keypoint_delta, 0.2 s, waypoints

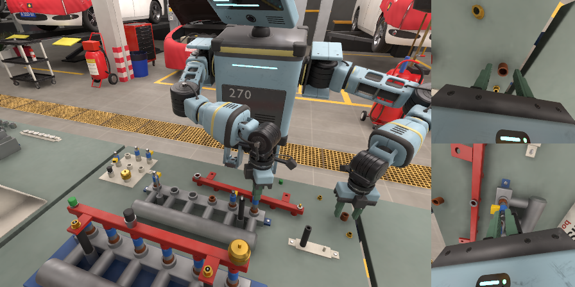R 130 517 513, -1 100 0, 7 0 -100, 11. L 443 609 512, 0 100 0, 99 0 -16, 46. Base. Camera 1486, 0 54 84, 100 0 0

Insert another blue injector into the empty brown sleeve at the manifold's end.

R500514500501500489499500511 L500500500 B500500500
